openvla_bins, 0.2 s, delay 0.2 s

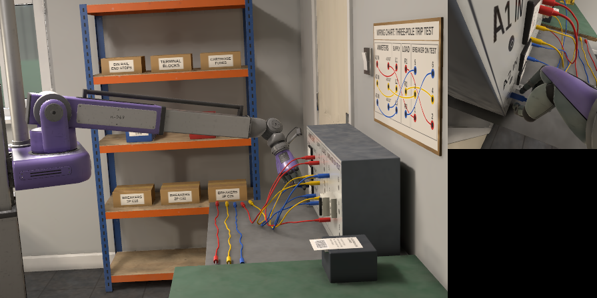R 280 125 2155, 50 82 28, -4 34 -94, 9, tips 15 27 122, 15 68 123, 6 36 85, -8 31 76, -18 32 69. Base. Camera 1391, -5 -98 -18

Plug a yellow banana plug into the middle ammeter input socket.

110 122 127 125 97 121 25 128 128 128 128 128 128 128 128 129 128 128 128 128 128 128 128 128 128
